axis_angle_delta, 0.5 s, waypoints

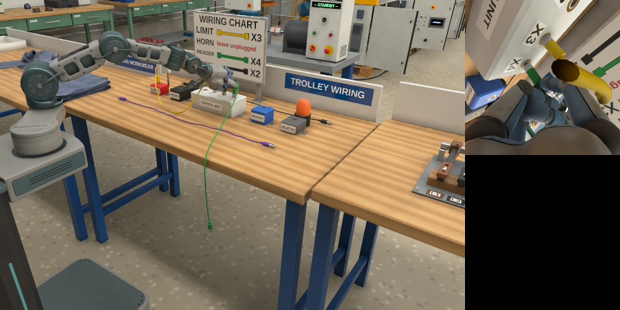R 841 -199 982, 84 -20 -50, 49 -11 86, 0, tips 0 22 128, 7 0 156, 0 -18 95, -14 0 160. Base. Camera -477 -1098 1468, 73 50 -46, 57 -82 0

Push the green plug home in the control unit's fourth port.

position: 0.2 0.0 -1.3; thumb: 0.0 0.7 -0.7; index: -1.1 0.0 -0.7; middle: 0.0 -0.6 0.2; ring: 0.7 0.0 -0.3
